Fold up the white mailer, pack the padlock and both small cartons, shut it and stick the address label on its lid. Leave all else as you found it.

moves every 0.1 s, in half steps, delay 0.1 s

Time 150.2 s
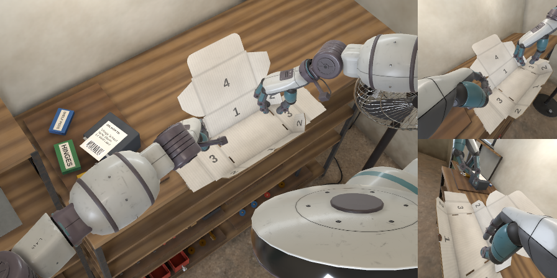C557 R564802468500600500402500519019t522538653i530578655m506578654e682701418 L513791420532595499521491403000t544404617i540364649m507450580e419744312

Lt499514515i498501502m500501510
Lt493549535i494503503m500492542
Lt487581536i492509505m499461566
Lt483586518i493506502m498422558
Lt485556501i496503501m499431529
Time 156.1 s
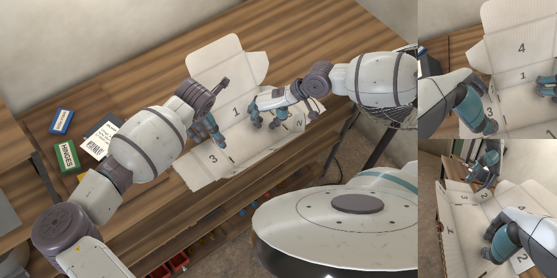C557 R562821467500600500402500519020t521537653i529578654m506578654e677713422 L517808442550585483561451438074t522490653i530396655m506394654e442749341

Ri501503501 L511478445527512540500
L525472445526516548500
L529480443524516551500e498460520
L531490445526512550500e509466529
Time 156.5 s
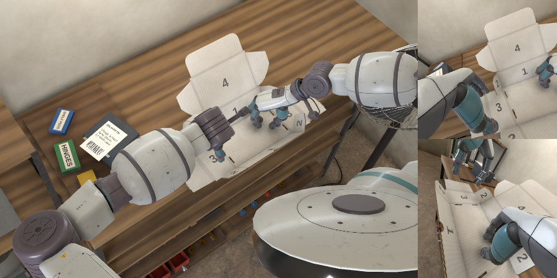C557 R562821467500600500402500519020t522538653i530579655m506578654e677713422 L518804431525597499564483425075t521490654i530395655m506394654e435745335

L533498446530510548500e518480530
L537508446535512545500e525496529
Rt500501501 L539516446539514543500e529502530
L537526448542514539500e536510533
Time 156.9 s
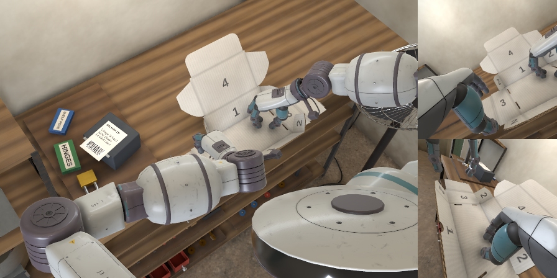C557 R562821467500600500402500519020t522537653i530578654m506578654e677713422 L522803422497598518559516421075t522490654i530395655m506394654e437741340

Ri500502501 L532530456542514539500e540534521
L527540477542512537500e545568508
L526548503540508535500e549592494
L526552537535506528500e553604482
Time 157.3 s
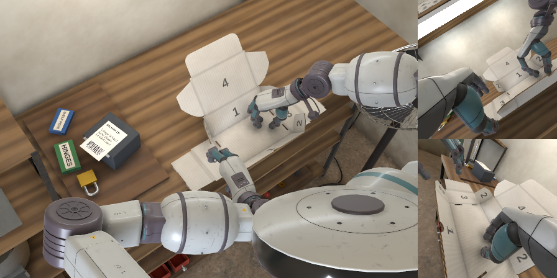C557 R562821467500600500402500519019t521538654i530578655m506578654e677713422 L529809414473582550540557429075t522490653i530395655m506394654e444747344

Rt500499500 L521546561530502522500e550602472
L499518558517500512500e522572464
L477488543507500505500e492538463
L469470541e480518465
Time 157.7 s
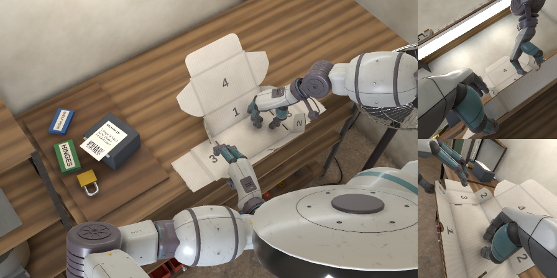C557 R562821467500600500402500519020t521538654i530578655m506578654e677713422 L531814425464569563531573439075t522490654i530395655m506394654e453766339

L477472543500502500500e489520472
Ri500501500 L492474551495502495500e498520482
Rt500499499 L506476553489506489500e502508496
L520480549488510482500e501496506
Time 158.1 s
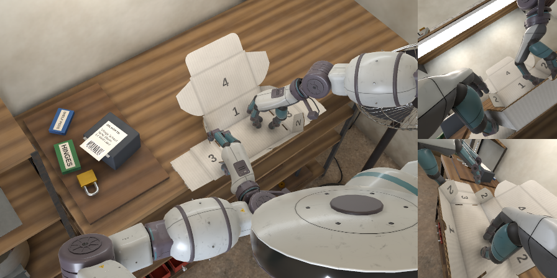C557 R561821467500600500402500520020t522538653i530579655m506578654e677713422 L527808433466571562532570437076t521491653i530395655m506394654e451770333

L531486542489512478500e503492508
L537498531491512479500t501497499e505498507
Rt500501500i500499500 L530504518494510483500
Rt500506499i500496499m500498499 L496510485505496507500
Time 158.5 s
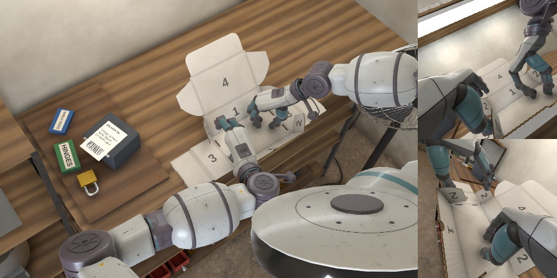C557 R561821467499600500402499520021t521537653i530578654m506578654e677713422 L534806441481579558536561429074t520489653i530395655m506394654e452769335

Rt501511498i500493498m500497499 L460508451515484526500t502499500e492508485
Rm500497499 L447508419510488519500e466506462
L451500403500498500500t501501501e439498438
Rt500501500i500498500m499500500 L456490400487508476500t500502501e416490413
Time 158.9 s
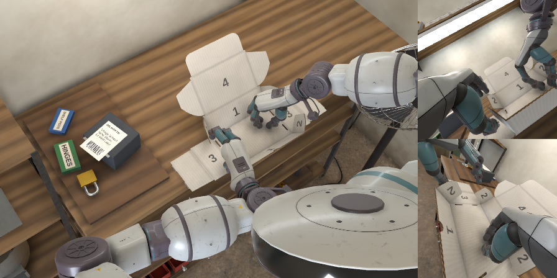C557 R561822467499600500402499520008t522546651i530573653m506575653e677713422 L527807430471574561533568434073t522488653i530395655m506394654e449771332

Rt500498501i500501501m500501501 L457480408479514459500e404476398
Rt499496501i500502501m500502501 L447474435478516449500e399462389
Rt499495501i500503501 L436472462482516447500e401452385
Ri500504501 L426472495488514446500e411446390
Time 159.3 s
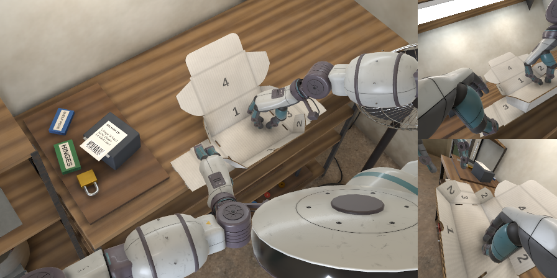C557 R561821467500600500402499520007t522546651i530572653m506575654e677713422 L520804415494584554541551425075t522490653i530395655m506394654e431767312

Rt499495501m500502500 L423470517494512447500e426444398
Rt500495502 L427474533498510451500e445452421
Rt500494502i500505502m500502501 L437476539501508460500e465464443
L460488527501504476500e482484470
